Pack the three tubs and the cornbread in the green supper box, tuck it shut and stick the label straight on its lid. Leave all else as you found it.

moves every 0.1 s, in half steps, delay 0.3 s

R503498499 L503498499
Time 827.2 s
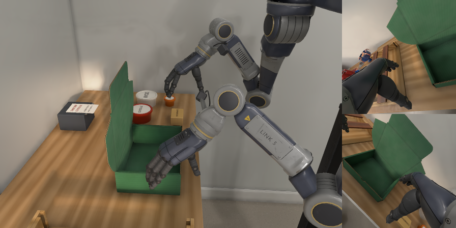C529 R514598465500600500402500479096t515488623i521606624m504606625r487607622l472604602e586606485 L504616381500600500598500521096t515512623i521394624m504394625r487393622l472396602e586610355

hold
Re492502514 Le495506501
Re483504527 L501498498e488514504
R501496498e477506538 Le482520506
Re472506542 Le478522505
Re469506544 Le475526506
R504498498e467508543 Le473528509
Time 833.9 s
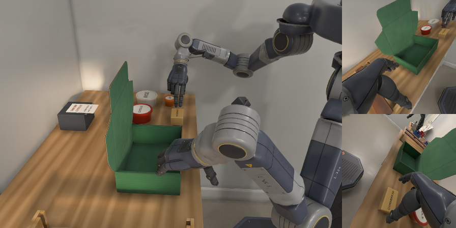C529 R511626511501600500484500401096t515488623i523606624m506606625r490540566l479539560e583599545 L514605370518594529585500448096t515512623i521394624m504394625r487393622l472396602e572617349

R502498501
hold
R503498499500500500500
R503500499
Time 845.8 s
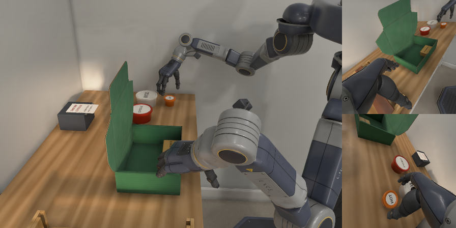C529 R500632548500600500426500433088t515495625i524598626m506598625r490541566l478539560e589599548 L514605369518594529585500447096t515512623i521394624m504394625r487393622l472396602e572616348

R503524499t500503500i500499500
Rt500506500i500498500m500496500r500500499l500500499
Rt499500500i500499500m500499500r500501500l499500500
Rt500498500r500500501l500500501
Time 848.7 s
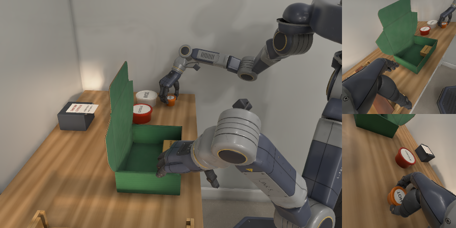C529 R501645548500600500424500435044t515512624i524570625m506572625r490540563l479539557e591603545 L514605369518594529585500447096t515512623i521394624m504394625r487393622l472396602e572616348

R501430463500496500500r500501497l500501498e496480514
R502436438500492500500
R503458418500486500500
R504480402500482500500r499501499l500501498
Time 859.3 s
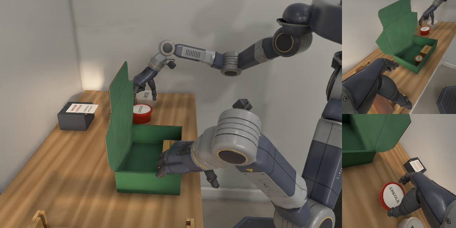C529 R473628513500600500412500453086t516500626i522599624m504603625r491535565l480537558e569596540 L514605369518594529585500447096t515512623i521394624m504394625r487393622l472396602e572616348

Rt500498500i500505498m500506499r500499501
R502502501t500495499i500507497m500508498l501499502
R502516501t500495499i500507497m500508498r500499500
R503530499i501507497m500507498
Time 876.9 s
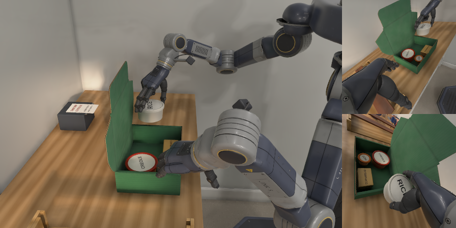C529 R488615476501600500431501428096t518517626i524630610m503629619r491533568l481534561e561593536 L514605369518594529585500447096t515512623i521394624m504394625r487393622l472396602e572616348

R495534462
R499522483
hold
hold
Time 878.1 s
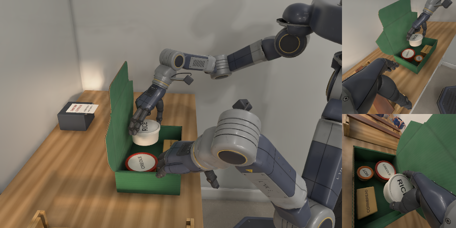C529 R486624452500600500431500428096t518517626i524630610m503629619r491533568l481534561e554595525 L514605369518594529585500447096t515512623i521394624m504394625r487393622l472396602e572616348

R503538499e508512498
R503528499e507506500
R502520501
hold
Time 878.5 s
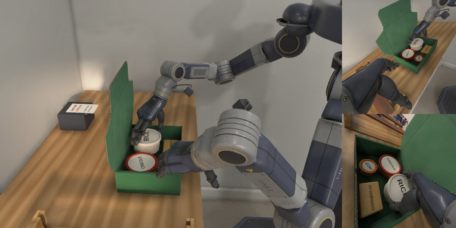C529 R486635452500600500431500428096t518517626i524630610m503629619r491533568l481534561e558601524 L514605369518594529585500447096t515512623i521394624m504394625r487393622l472396602e572616348

hold
R502498501
hold
hold
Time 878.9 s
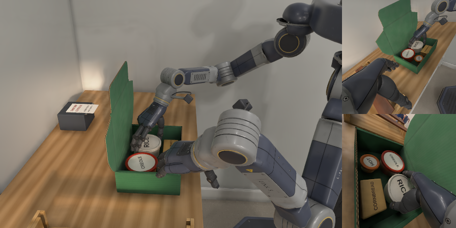C529 R486640452500600500431500428096t518517626i524630610m503629619r491533568l481534561e559602524 L514605369518594529585500447096t515512623i521394624m504394625r487393622l472396602e573616348

hold
R503498502
R503500502
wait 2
Rt493495498m502501500
Rt493493498m504501500
Rt493488499m505500501
Rt498488499
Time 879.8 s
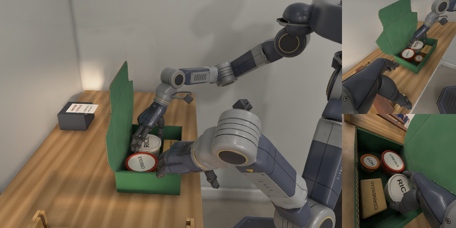C529 R486640452500600500431500428096t518517626i524630610m502630619r491533568l481534561e559602524 L514605369518594529585500447096t515512623i521394624m504394625r487393622l472396602e573616348

R502500501t502490499m500498501
R502500501t503495499m497497501
Rt503499499m495498500
Rt502502500m495498500
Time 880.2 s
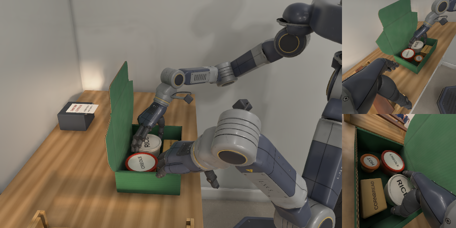C529 R486640452500600500431500428096t510505625i524630610m507631619r491533568l481534561e559602524 L514605369518594529585500447096t515512623i521394624m504394625r487393622l472396602e572616348

Rm495499500
Rt500502500m498500500
Rt500501500m501501500
Rm505500501
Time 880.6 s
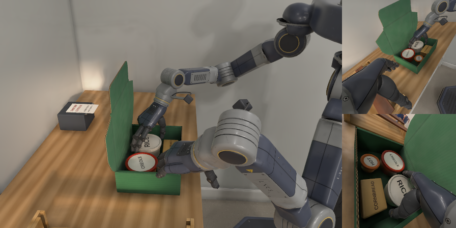C529 R486641452500600500431500428096t514502624i524630610m503629619r491533568l481534561e559603524 L514605369518594529585500447096t515512623i521394624m504394625r487393622l472396602e573616348

Rm504500501 Lt514507498i501492497m500491499r500504500l500505503
Rm502500500 Lt514510496i502495497m500487496r500513503l499511505
Lt514508496i501495498m500487496r498513503l497512506
Lt513504497i501495498m500487495r495514502l497512505
Lt510502498r497514501l498512504
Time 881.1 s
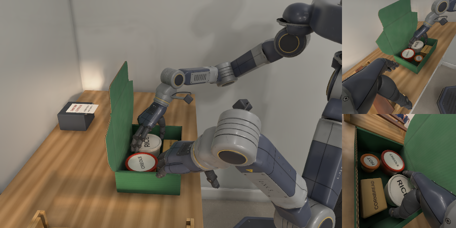C529 R486641453500600500431500428096t514504624i524630610m504630619r491533568l481534561e559603524 L514605369518594529585500447096t519514623i521392624m504391625r487394622l472397603e572616348

Lt510501498i501495497m500493497r499513500l498512503
Lt513500496i500495497m500495498r501513499l499512502
Lt514500496i500495497m500496499r502513499l500512501
Lt511499497m500497499r502513498l502512501
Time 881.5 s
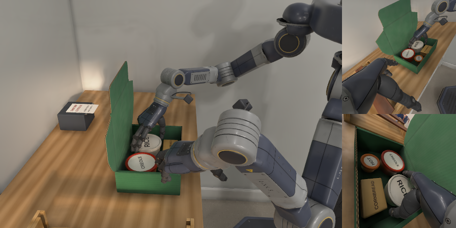C529 R486641452500600500431500428096t514504624i524630610m505630619r491533568l481534561e559603524 L514605369518594529585500447096t536521619i523387621m504375620r484410625l469411609e572616348

Lt506499498i501495497m500497499r502512497l503511500
Lt508499497i501495497m500497499r502512496l504511499
Lt508499497r502512496l504511499
Lt505500498i500495497r501512495l504510498
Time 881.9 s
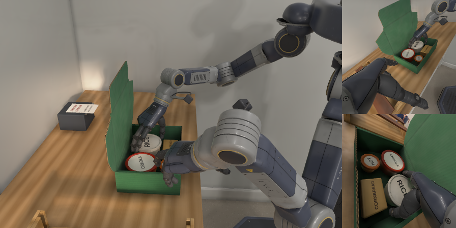C529 R486641452500600500431500428096t514504624i524630610m505630619r491533568l481534561e559603524 L514605369518594529585500447096t553522614i523385620m504368618r486430623l468429612e572616348

Lt505500498i500495497r501511494l505510497
Lt507500497i500495497r501511494l505510497
Lt509499496i500495497r502510493l504510496
L503498502t512498494i500495497r502510493l504509496
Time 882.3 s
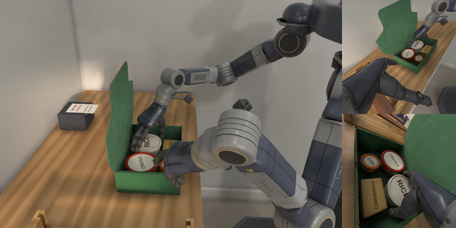C529 R486641452500600500431500428096t514504624i524630610m505630619r491533568l481534561e559603524 L514605369518594529585500447096t562520611i523384620m504365617r488446618l473443611e572616348

Lt513497492i500495497r501509492
Lt512497492i501495497r501509492l502504497
Lt510498493i501495497r501508492
Li501495497r501508491l502502498
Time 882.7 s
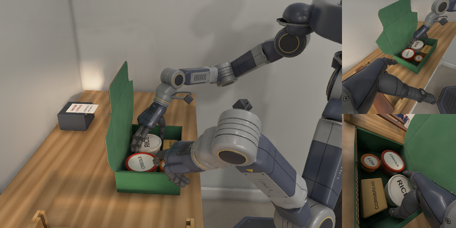C529 R486641452500600500431500428096t514504624i524630610m505630619r491533568l481534561e559603524 L514605369518594529585500447096t570520607i523382619m504365617r490458610l478455607e573616348

R502488501 L498486515498494503500t506498496i500495497r501507491l502502498e497496493
R502468501 L489464538497484510500t509497492i500495496r501505493l502502498e496490484
R502448501 L482444560496476514500t510496491i500495496r500502494l502501498e491476469
R503436502t500501500 L478432575495470516500t509497491i500495496r500501496l502501498e477462465
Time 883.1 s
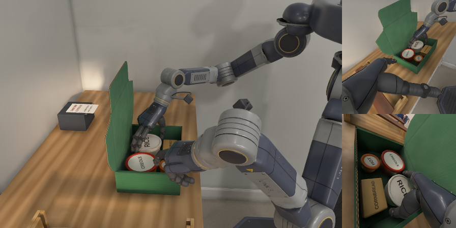C529 R486641452500600500431500428096t514504624i524630610m505630619r491533568l481534561e559603524 L514605369518594529585500447096t586516597i524377616m504365617r491470599l479461603e573616348

R509430512493504496500 L473428582494466517500t506497493r500500496l502501498e455458482
R516428531481514486500t500503500 L472426584495464520500t506497493r500500496l502501498e433452502
R522436548471522478500t500504500 L473426587495464520500t505497494i501496497r500500496l502501498
R527450556468524476500 L473426587495466520500r500500496l503501497
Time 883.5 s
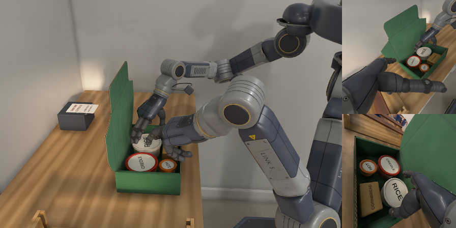C529 R486630453500600500431500428096t514504624i524630610m505630619r491533568l481534561e557599525 L509594381505596528592506462096t598512587i524374614m504365617r491474591l480464600e570611342

R528462557464526474500 L465434589495472516500t503498496r500500496
R528464557464526474500 L454452591499480509500t503498497i500499499r500500496l502501497
R525466555463526475500 L444468592501490503500t503499497r500499496l502501497
R514470551459524480500e542522512 L438478591501498498500t503498496i500499499r500499496l502501497e448448562
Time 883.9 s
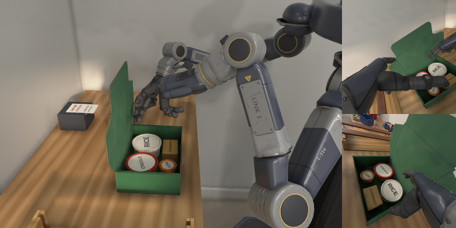C529 R491617461513597480421498439096t514508624i524630610m505630619r491533568l481534561e561598531 L501578399484596521597519487096t604509579i524371612m504365617r491474586l481466597e552598345

R505472545457522483500 L437486581499500497500t506496491i500497497r500499496l502501497e460456558
R500474542456522485500 L437494562500500496500t506496490r500499496l502501497e473466549
R499474539456522487500 L437502539501500494500t505496491r500499496l502501497e482476534
R498474538456520487500 L436508517501500494500t505495490r500499497l502501497
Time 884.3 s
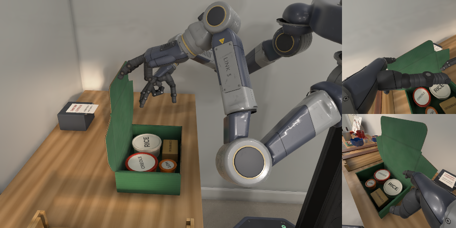C529 R496609472523583450410498456096t514508624i524630610m505630619r491533568l481534561e571604535 L488570420479596518598522496096t608507575i524373613m504365617r492473580l481468594e537584358

R498476538456520487500 L437512504501500494500t504496492r500498497l502501497
R499476537454522486500 L440514499500500496500t503497493r500498497l502500497
R499478532459520487500 L455512496500500496500t503496492r499498497l502500497
R498482527467516492500 Lt503496491r499498497l502500497
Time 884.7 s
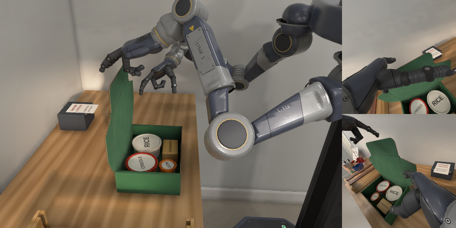C529 R495602481520558421404496473096t514508624i524630610m505630619r491533568l481534561e579610533 L474570430484597518598517496096t615501562i524373613m504365617r492472575l481469590e531578367

R500488516480510495500 Lt503496493r499498497l502501496
R501494505490504497500 Lt502497494r500498497l502501496
R503498499 L502500497t502496492r500498498l502500496
Lt502495489l502500496
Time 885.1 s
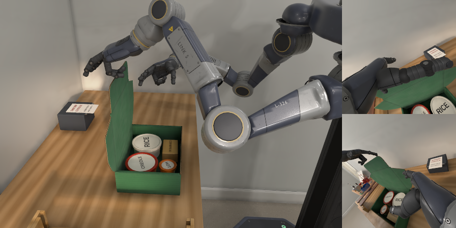C529 R494597487512533406401499487096t514508624i524630610m505630619r491533568l481534561e584616529 L464572430487598518599513496096t619497553i524373613m504365617r491470571l482470587e530576370

Lt502496492l502500496
Ll502500496
Ll501500496
R503498495 L503498495l501500496
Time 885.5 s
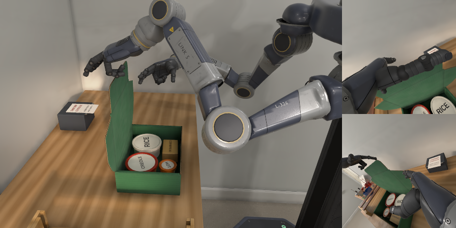C529 R493596489509525404400500490096t514508624i524630610m505630619r491533568l481534561e585617528 L464572430487597518599514496096t622492543i524373613m504365617r491467567l482471582e530576369

Ll501500496
Ll501499496
hold
Ll501499497
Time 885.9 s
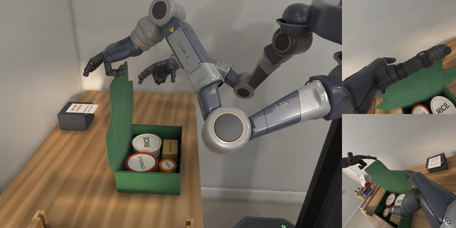C529 R493596488510526404400500490096t514508624i524630610m505630619r491533568l481534561e585617528 L464572430487598518599514496096t623489537i524373613m504365617r491467567l482471577e531576369

Rt511505501i500499501m500505498 Ll501499496
Rt514494500
Rt513492501 Ll501499496
Rt509485499
Rt505483497 Ll501499497
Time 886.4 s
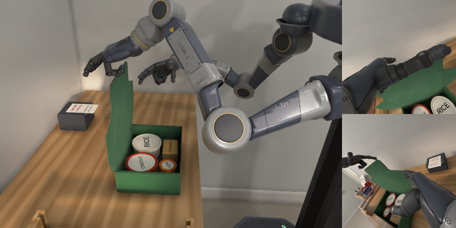C529 R494596488510526404400500490096t515508624i524630610m505631619r491533568l481534561e585617528 L464572430487598518599514496096t623489537i524373613m504365617r491467567l482470572e531576369

Rt505482495 Ll501499497
Rt505484494 Ll501499497
Rt505490496 Ll501499497
Rt507495497 Ll501498497
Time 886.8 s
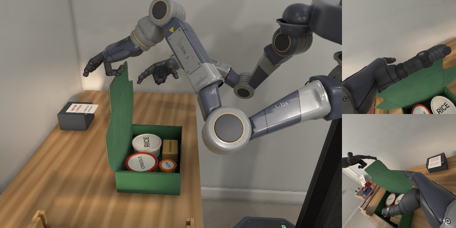C529 R494596488510526404400500490096t532494624i524629611m505635617r491533568l481534561e585617528 L464572430487598518599514496096t623489537i524373613m504365617r491467567l481469568e531576369

Rt509498498
Rt513500497 Ll500499498
Rt515501496
Rt516501495
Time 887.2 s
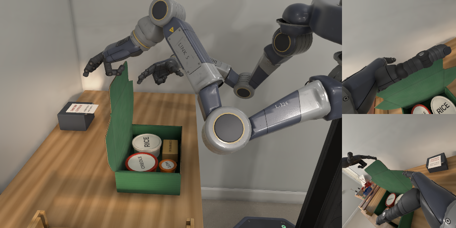C529 R494596488510526404400500490096t538479619i524629611m505635617r491533568l481534561e585617528 L464572430487598518599514496096t623489537i524373613m504365617r491467567l481468565e531576369

Rt514501495 L503500499
Rt513501494 L505506499
Rt513502494 L508512498
Rt512502494 L511512497
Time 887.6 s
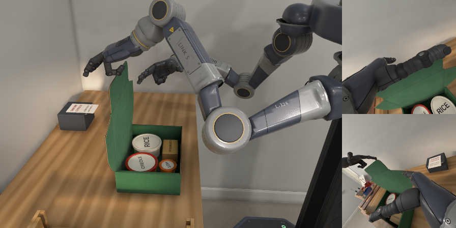C529 R494596488510526404400500490096t554479614i524629611m505635617r491533568l481534561e585617528 L464572430487598518599514496096t623489537i524373613m504365617r491467567l480467563e531576369

Rt510502494 L513510498
Rt511502493 L515508498499500502500
Rt510503493 L521510496500500504500
R501498498t509502494 L528514496501500510500r499501500
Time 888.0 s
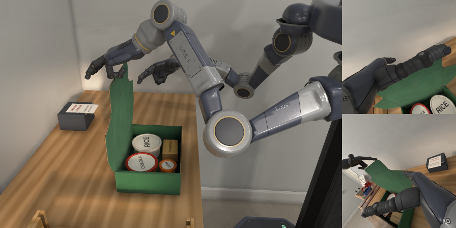C529 R494596488510526404400500490096t574481605i524629611m505635617r491533568l481534561e585617528 L465574430487597518599514496096t623489537i524372612m504365617r491467567l480467563e531578369

Rt508502493 L534518497502500513500r499501500
Rt507502494 L535526496502500515500r499501500e523540474
Rt508503493 L534532497501500517500r500501501l501499500
Rt507503494 L530542497501500517500
